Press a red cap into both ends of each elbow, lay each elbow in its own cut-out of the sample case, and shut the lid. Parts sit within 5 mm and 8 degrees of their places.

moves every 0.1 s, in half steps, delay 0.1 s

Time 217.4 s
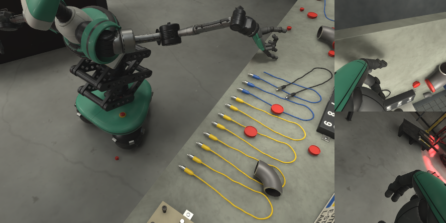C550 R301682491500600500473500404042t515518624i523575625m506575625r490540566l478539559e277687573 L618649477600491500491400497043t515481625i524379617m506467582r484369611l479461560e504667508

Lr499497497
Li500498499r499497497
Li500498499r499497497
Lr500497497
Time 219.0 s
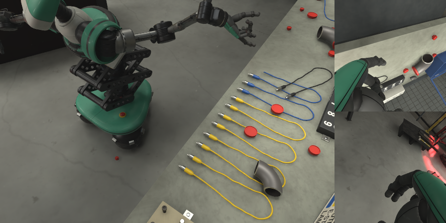C550 R301682491500600500473500404042t515518624i523575625m506575625r490540566l478539559e277687573 L584633480596472502472404494045t515481625i524375614m506467582r483362603l479461560e496676526

L399588477511516526500e469540527
L428610467513520544500i500498498e482534510
L454626458515524558500i500498498e497528491
L474632454516526566500i500498498
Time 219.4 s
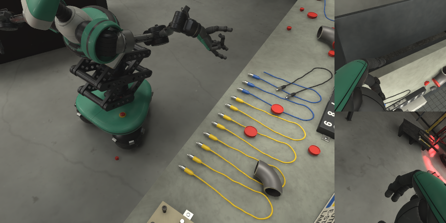C550 R301682491500600500473500404042t515518624i523575625m506575625r490540566l478539559e277687573 L560654475599493489492401488046t515481625i525373613m506467582r483362603l479461560e489686532

L485636450514528569500e511496488
L486636452514528567500i500498498e509480497
L482636458515528563500i500498498e509484495
L472634459513528559500e509484495
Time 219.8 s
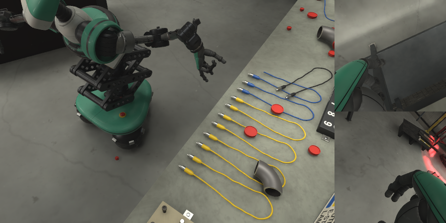C550 R301682491500600500473500404042t515518624i523575625m506575625r490540566l478539559e277687573 L557681465589536473530408476045t515480625i524374614m506467582r483362603l479461560e490685531

L462632462513528551500i500498498e506494494
L452632470510526543500e501508496
L441632473508526535500i500498498e494512502
L429626477505526528500
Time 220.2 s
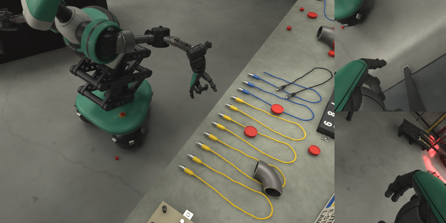C550 R301682491500600500473500404042t515518624i523575625m506575625r490540566l478539559e277688573 L548711457563568464555427459044t515481625i524376615m506467582r483362603l479461560e491685529

L418622483504526520500i501498498
L409616486503524514500
L401612489500524506500i500498498e468530525
L396610492497522503500e473508528
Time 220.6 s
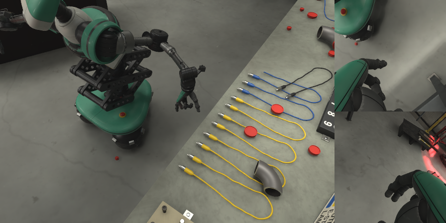C550 R301682491500600500473500404042t515518624i523575625m506575625r490540566l478539559e277688573 L527742452543578456555438445043t515481625i524378616m506467582r483362603l479461560e485693533

L395608495496522501500i500498498e484484528
L396604497496522499500e503468514
L394606497497522499500i500498499e520468496
L391606496497522499500e537472471
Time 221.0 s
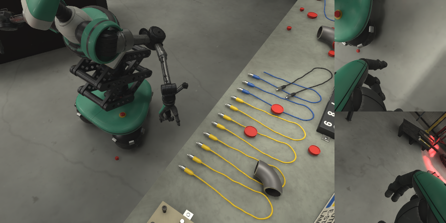C550 R302682491500600500473500404042t515518624i523575625m506575625r490540566l478539559e277687573 L505765451536577447546436438043t515481625i524380617m506467582r483362603l479461560e485688536

L392606498498522501500e533500460
L392608500498522501500i500498499
L394606497496522499500i501498498
L393606495497522499500e472584473
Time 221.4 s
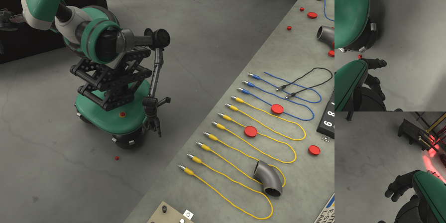C550 R301682491500600500473500404042t515518624i523575625m506575625r490540566l478539559e277687573 L481788450528575440534434433044t515481625i524377616m506467582r483362603l479461560e487695529

L391606496498522501500e461588473
L391606496498522501500i500498498e466580461
L391606496497522499500e468574447
L393606495497522499500i500498498e454576450
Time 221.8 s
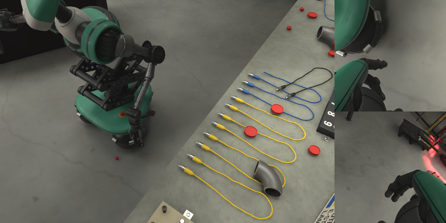C550 R301682491500600500473500404042t515518624i523575625m506575625r490540566l478539559e277687573 L458812449519573434523432430043t515480625i524379617m506467582r483362603l479461560e479713520

L393606495497522499500e446574446
L393606495497522499500i500498499e442570439
L393604495498522501500e435564431
L400602497500520500500e425558428
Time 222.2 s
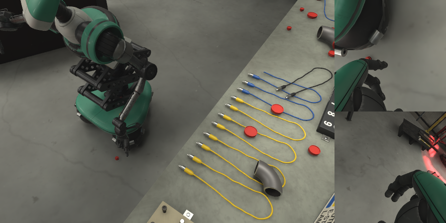C550 R301682491500600500473500404042t515518624i523575625m506575625r490540566l478539559e277688573 L434835448509571430510429430043t515481625i524380617m506467582r483362603l479461560e466729508

L411598498500518500500i500498499e424548416
L432592499500514500500i500498498e425536415
L462578500500508500500e432524430
L484566503502504499500i500498498e437516445
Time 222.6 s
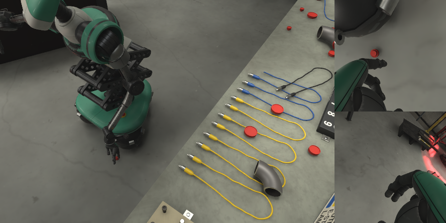C550 R301682491500600500473500404042t515518624i523575625m506575625r490540566l478539559e277687573 L417854447502570428502428430044t515481625i524378616m506467582r483362603l479461560e453736495

L497556505i500498499e437512458
L501546504e436506466
L502532506e442502473
L501518504i500498498
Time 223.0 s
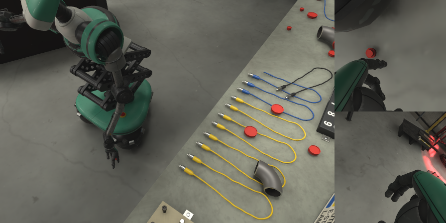C550 R301682491500600500473500404042t515518624i523575625m506575625r490540566l478539559e277687573 L415867448501570428501428430043t515481625i524378616m506467582r483362603l479461560e435739484

Li500498498
L501502502
Li500498499
hold
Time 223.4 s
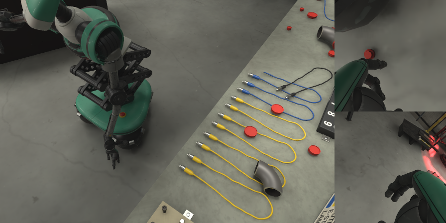C550 R301682491500600500473500404042t515518624i523575625m506575625r490540566l478539559e277687573 L416869448501570429501429430043t515481625i524379617m506467582r483362603l479461560e433739482

hold
Li500498498
Li501498498
hold
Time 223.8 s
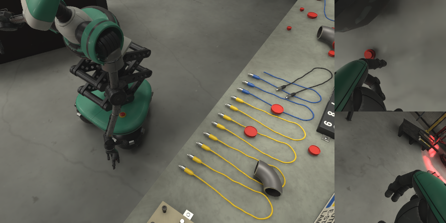C550 R301682491500600500473500404042t515518624i523575625m506575625r490540566l478539559e277687573 L415869448501570429501429430043t515481625i524378616m506467582r483362603l479461560e433739482

Li501498498
hold
hold
Li500498498
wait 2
L500502500i500497498
L501502497
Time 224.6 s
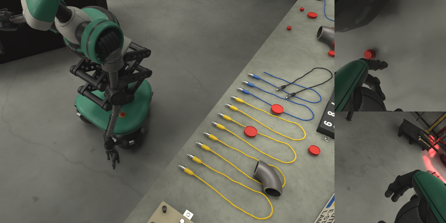C550 R301682491500600500473500404042t515518624i523575625m506575625r490540566l478539559e277687573 L416869448501570429501429430042t515481625i524381618m506467582r483362603l479461560e432739482

L501504497i500497498
hold
hold
hold
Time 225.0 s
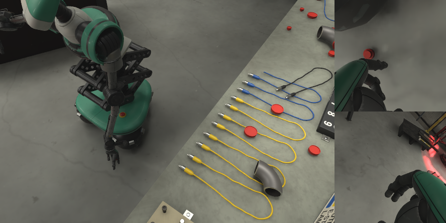C550 R301682491500600500473500404042t515518624i523575625m506575625r490540566l478539559e277687573 L416870448501570429501429430042t515481625i524381618m506467582r483362603l479461560e430739481

hold
hold
L502502499
L501502497
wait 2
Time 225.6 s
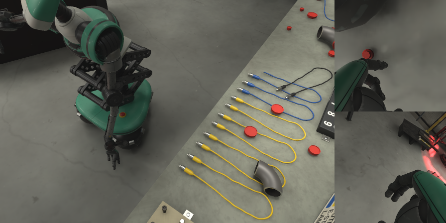C550 R301682491500600500473500404042t515518624i523575625m506575625r490540566l478539559e277687573 L416870447501570429501429430042t515481625i524381618m506467582r483362603l479461560e428738480

hold
Lr500499499
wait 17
L500496500
L500492500
L502488499498500501500
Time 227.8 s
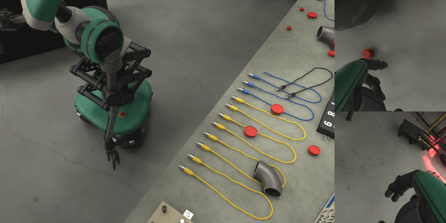C550 R301682491500600500473500404042t515518624i523575625m506575625r490540566l478539559e277687573 L416870447501570429501429430042t515481625i524381618m506467582r483361603l479461560e429739480

L500486500
L501486502
L501490502
L500494500
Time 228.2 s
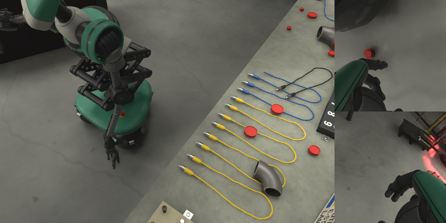C550 R301682491500600500473500404042t515518624i523575625m506575625r490540566l478539559e277687573 L416867447501570428501428430042t515481625i524381618m506467582r483361603l479461560e437739484

hold
hold
hold
Lt500502500i500496498m500500501
Lt500514501i499494496m499492513r500500501l500501501
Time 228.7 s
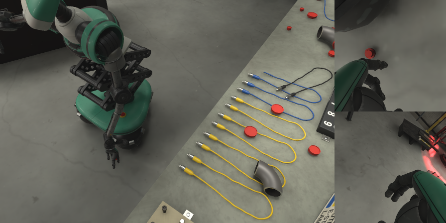C550 R301682491500600500473500404042t515518624i523575625m506575625r490540566l478539559e277687573 L416866447501570428501428430042t515481625i524380618m506467582r483361603l479461560e438739485

Lt499533497i498492493m499464532r501502501l500500516
Lt499545488i497497495m499432530r503504501l497480540
Lt500537485i498493492m499418512r504504500l492438538
Lt500524484i499496495m499439495r503506500l490417507
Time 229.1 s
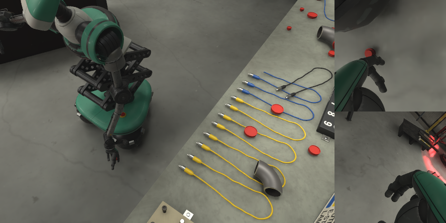C550 R301682491500600500473500404042t515518624i523575625m506575625r490540566l478539559e277687573 L416866447501570428501428430096t514520619i522374612m505417617r485364604l478453592e438739485

Lt501510491l491437484
Lt501504495m500489494l499475484
Lt500502498m500496498l501492491
Lt500501499i504498499m500502503r497502503l499503503
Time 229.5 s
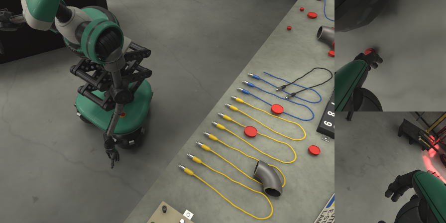C550 R301682491500600500473500404042t515518624i523575625m506575625r490540566l478539559e277687573 L416866447501570428501428430096t515536607i521370607m504370608r487370604l469378587e438739485

Lm499503503l497502503
Lm499505503r497502503l497505506
Li501498499m499505503r499502503l497506505
Lm499504503l497506505
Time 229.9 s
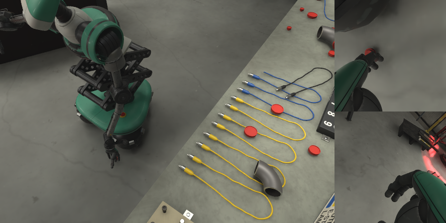C550 R301682491500600500473500404042t515518624i523575625m506575625r490540566l478539559e277687573 L416866447501570428501428430096t515536606i525368606m503375612r484372608l466383592e438739485

Lm499504503r500500501l497506505
Li500498499m500504503r500498500l498506505
Lm500505503r500498499l498506504
Lm500505503r500498499l498506504
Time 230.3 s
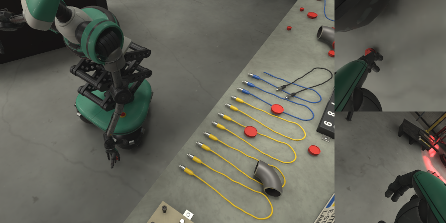C550 R301682491500600500473500404042t515518624i523575625m506575625r490540566l478539559e277687573 L416866447501570428501428430096t515536606i525365605m503380616r484371608l462391598e438739485

Li501498499m500505503r500497499l500506504
Li501498498m500505502r500498499l501506503
Li501498498m500506502r500498499l502506503
Li500498498m500506502r500497498l502506503
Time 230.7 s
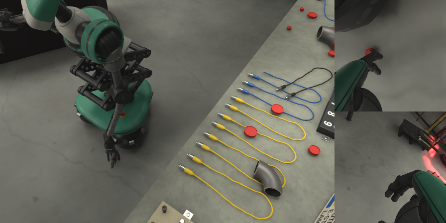C550 R301682491500600500473500404042t515518624i523575625m506575625r490540566l478539559e277687573 L416866447501570428501428430096t515536606i526363603m503386619r484368607l463398602e438739485

L500500500i500499500r500498499l501505502
L500502500m500504502r500498499l501505502
Li500499499m500504502l502505502
L500504500i500498498m500505502r500498499l502505502
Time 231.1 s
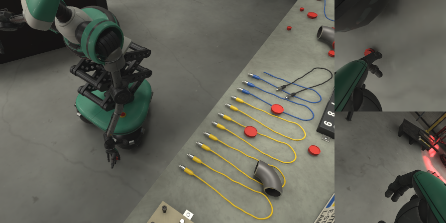C550 R301682491500600500473500404042t515518624i523575625m506575625r490540566l478539559e277687573 L416867447501570428501428430096t515536606i526361602m503393622r484365606l464405606e438739485

L501506502m500505501l502505502
L499506503m500505501r500498499l502505502
L499506503m500505501r500498499l502505501
L500504500m500504501r499498498l502505501
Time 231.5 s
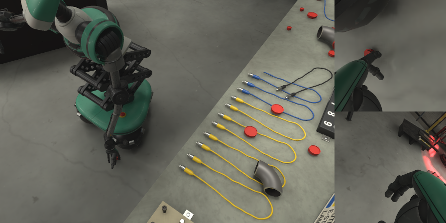C550 R301682491500600500473500404042t515518624i523575625m506575625r490540566l478539559e277687573 L416868448501570428501428430096t515536606i526359600m503399623r484362604l467412608e435739483

L502504499m500504501r499498498l501505501
L501506502m500504501r500498498l501505501
L498506501m500504501r500499499l501505501
Lm500505501r500499500l502505501
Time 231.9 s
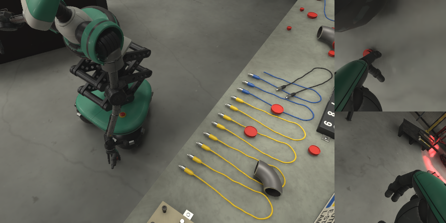C550 R301682491500600500473500404042t515518624i523575625m506575625r490540566l478539559e277687573 L416869448501570428501428430096t515536606i526359600m503404624r483360602l468417609e432739482

Lm500505501l502505500
Lm501505501r500499499l502505500
Lm501505501r500499499l502505500
Lm500505500l501505500
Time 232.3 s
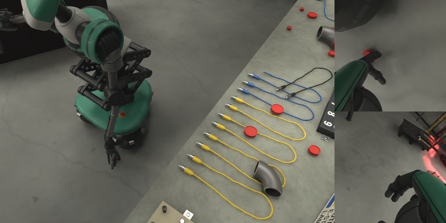C550 R301682491500600500473500404042t515518624i523575625m506575625r490540566l478539559e277687573 L416870448501570428501428430096t515536606i526359600m503410626r483359602l471424609e431739481

Lm500505500l501505500
L500500500m500505500l501504500
L501502502m500504500
L500504506m500504500
